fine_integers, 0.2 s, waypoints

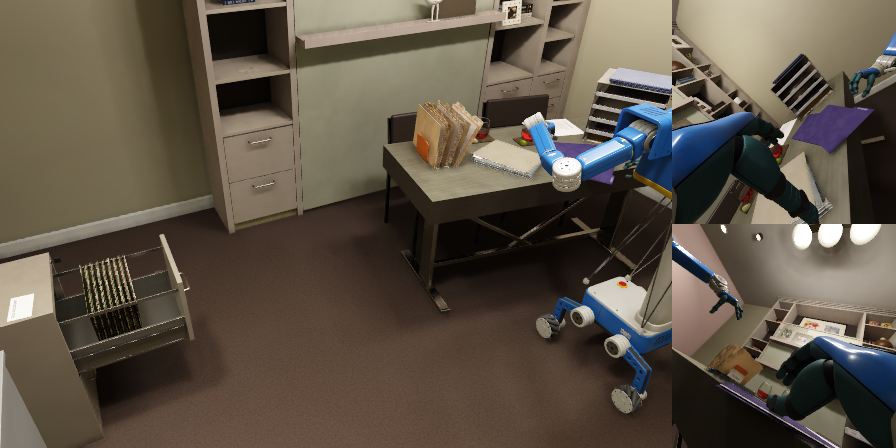R 360 -175 419, 63 66 -41, 39 19 90, 26, tips 15 27 124, 21 67 125, 4 68 126. L 468 270 613, 18 -33 -93, -45 81 -37, 96, tips 15 12 123, 21 -106 124, 4 -106 125. Base. Camera -1127 1982 1629, 76 -33 -56, -41 -91 -1
36018,-17488,41885,10554,21544,14787,2574,1518,2684,12399,2100,6749,12512,444,6765,12554,46799,26989,61273,-7431,29041,-5620,9600,1522,1198,12310,2118,-10566,12424,410,-10620,12530,0,0,0

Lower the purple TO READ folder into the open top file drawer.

35914,-17493,40430,9818,19665,15737,2541,1547,2656,12427,2098,6756,12489,441,6758,12557,46807,26985,61270,-7431,29040,-5629,9600,1522,1198,12310,2118,-10566,12424,410,-10620,12530,12,-10,1
